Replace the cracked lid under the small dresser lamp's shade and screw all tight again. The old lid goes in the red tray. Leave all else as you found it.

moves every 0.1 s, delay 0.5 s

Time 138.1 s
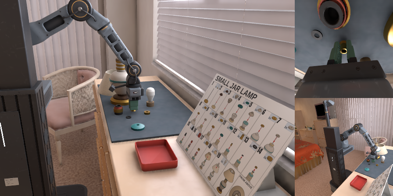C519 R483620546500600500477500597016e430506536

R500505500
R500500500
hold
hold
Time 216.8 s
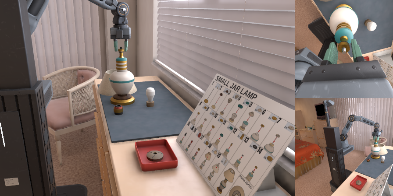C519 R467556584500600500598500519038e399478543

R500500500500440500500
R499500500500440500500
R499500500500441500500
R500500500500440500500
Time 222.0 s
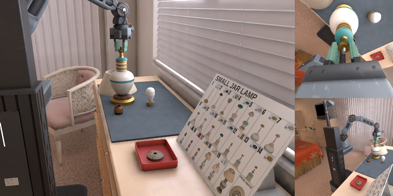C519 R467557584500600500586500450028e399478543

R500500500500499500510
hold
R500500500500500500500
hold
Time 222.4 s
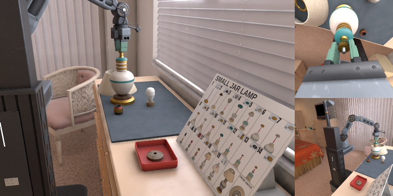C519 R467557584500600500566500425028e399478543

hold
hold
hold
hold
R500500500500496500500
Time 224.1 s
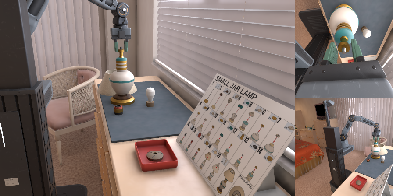C519 R467557584500600500590500544038e399478543

R500500500500448500500
R500500500500452500500
R500500500500469500500
hold
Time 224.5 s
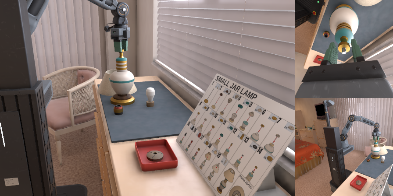C519 R467556584500600500533500594038e399478543

hold
R500500500500500500478
hold
hold
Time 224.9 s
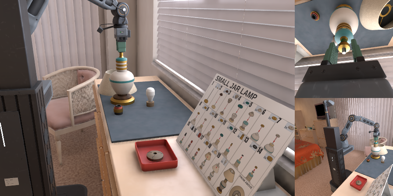C519 R467556584500600500469500595038e399478543

hold
hold
hold
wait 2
R500500500500504500500
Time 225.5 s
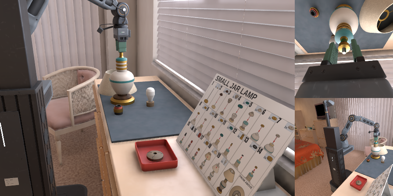C519 R467556584500600500468500595036e399478543

R500500500500521500500
R500500500500539500500
R500500500500548501500
R500500500500549501500
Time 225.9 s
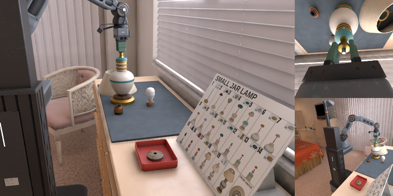C519 R467556584500600500468500595028e399478543

R500500500500549500500
R500500500500549500500
R500500500500550500500
R500500500500548500500
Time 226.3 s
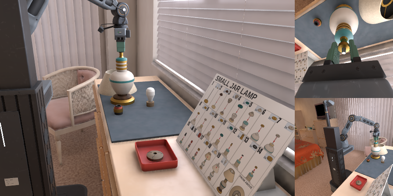C519 R467557584500600500516500599028e399478543

R500500500500543500500
R500500500500538500500
R500500500499536500500
R500500500499535500500
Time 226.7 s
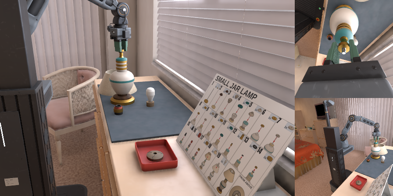C519 R467557584500600500578500562028e399478543

R500500500500535500500
R500500500500532500500
R500500500500521500500
hold
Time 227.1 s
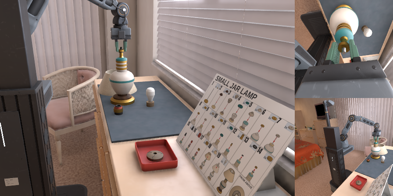C519 R467557584500600500599500514028e399478543

hold
hold
R500500500500501500512
hold
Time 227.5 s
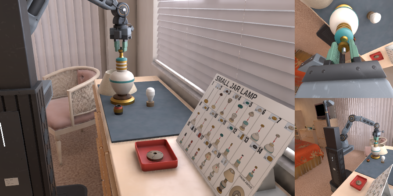C519 R467557584500600500594500467028e399478543

hold
hold
hold
hold
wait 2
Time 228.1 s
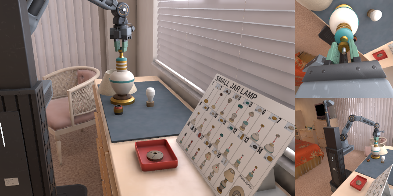C519 R467557584500600500593500464031e399478543

R500492500
R500485500
R499481499
R499482498
R499486493500497500500
R497491485500493500500
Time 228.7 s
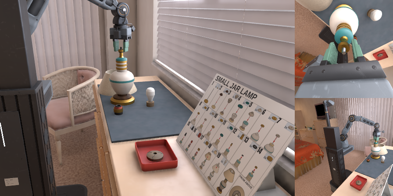C519 R467556584500600500593500464040e399478543

R495496472500485500500
R493500462500476500500
R493510454500466500500
R494521452500458500500
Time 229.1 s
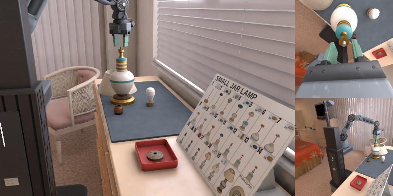C519 R467549583500600500593500464040e396476541

R496531457500452500500
R499538465500449500500
R501545472499448500500
R503549477499447500500
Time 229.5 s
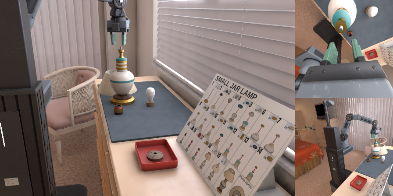C519 R464548570501600500600499492040e391472534

R504554482500447500500
R505555486500449500500
R505555489500454500500
R505551490500462499500
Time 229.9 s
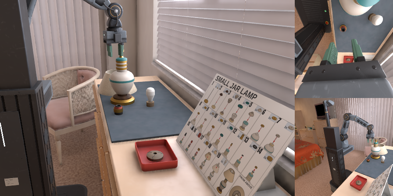C519 R463562553500600501581499559040e393472530

R503542492500473499500
R500535494500482499500
R500525497500490500500
R500516499500495500500
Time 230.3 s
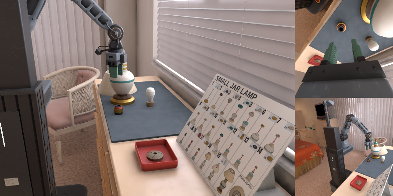C519 R465586545499600500516500599040e406480531

R500507500
hold
hold
R500500500
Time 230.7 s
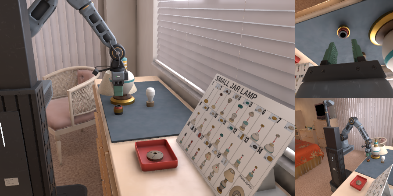C519 R466603542500600501480499598040e416487532

R500501500
R500505500
R500509500
R500515500
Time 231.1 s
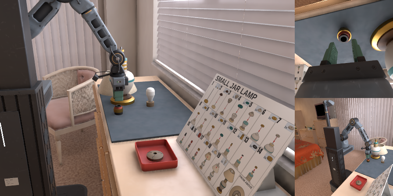C519 R466606542500600501477499597040e417488532

R500517500
R500515500
R501510500
R500505500
hold
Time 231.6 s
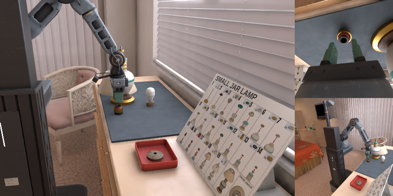C519 R466609542500600501477499597040e419490533

hold
R500500500499500500479
hold
hold
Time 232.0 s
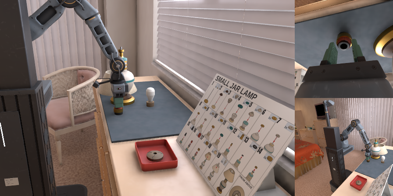C519 R466615542500600501477499597040e422493533

hold
hold
hold
hold
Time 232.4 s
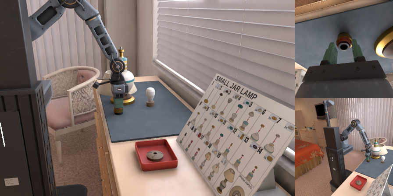C519 R466615542500600500477500597040e422493533

hold
hold
hold
hold
hold
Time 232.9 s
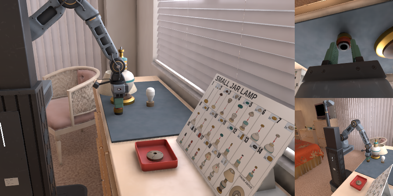C519 R466615542500600500477500597028e422493533

R500493500
R500485500501499500500
R500475502501492500500
R500466505500484500500
R500457510499472500500
R500452513500461500500
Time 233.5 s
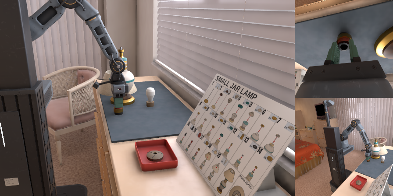C519 R466615542500600500477500597027e422493533

R501451511500454500500
R501453506500452500500
R501455503500451501500
R500457502500450501500
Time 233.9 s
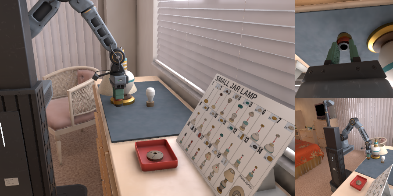C519 R466600544500600500454500589027e413485533

R500460503500450500500
R500461505500451500500
R500462508500450500500
R501462512500450500500
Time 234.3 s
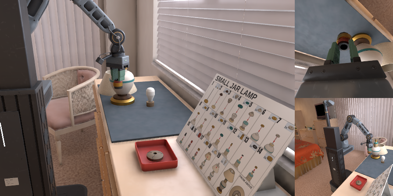C519 R466579547500600500407500538027e402477531

R501464517500451500500
R501466523500450500500
R500469529500449500500
R501471534500450500500
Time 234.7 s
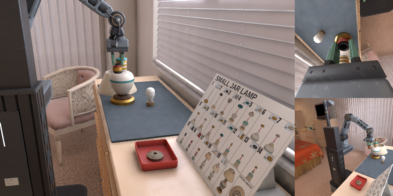C519 R466562549500600500407500464027e394473530

R501476539500455500500
R501481541501460501500
R500487538501467501500
R500492532501477500500
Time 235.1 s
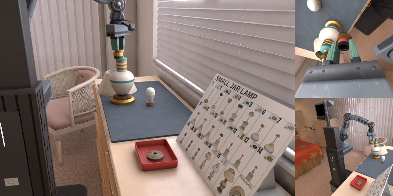C519 R466547559500600500456500410027e390472531

R500496525500485500500
R501500518500491500500
R501503509
R500505503501499500500
